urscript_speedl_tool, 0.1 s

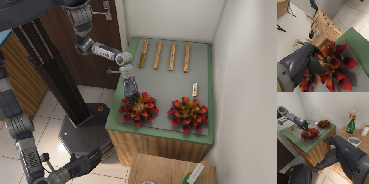R -274 892 289, -4 72 70, 98 -10 16, 96, tips 15 -12 123, 21 106 124, 4 106 125, -13 107 122, -28 104 102. L -68 962 600, 31 94 -14, 6 12 99, 20, tips 15 -22 124, 15 -72 125, 6 -43 73, -10 -41 63, -21 -39 57. Base. Camera 1066, -4 83 56, 100 5 0

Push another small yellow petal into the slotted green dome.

speedl(in_tool([0.000, 0.000, 0.000, 0.00, 0.00, 0.00]), a=5) # right
rq_move(0) # right
set_thumb([0.000, 0.000, 0.000]) # right
set_index([0.000, 0.000, 0.000]) # right
set_middle([0.000, 0.000, 0.000]) # right
set_ring([0.000, 0.000, 0.000]) # right
set_little([0.000, 0.000, 0.000]) # right
speedl(in_tool([-0.004, 0.005, -0.078, 0.00, 0.00, 0.00]), a=5) # left
rq_move(201) # left
set_thumb([0.000, 0.000, 0.000]) # left
set_index([0.000, 0.000, 0.000]) # left
set_middle([0.000, 0.000, 0.000]) # left
set_ring([0.000, -0.002, 0.009]) # left
set_little([0.000, 0.000, 0.000]) # left
set_base([0.000, 0.000, 0.00])
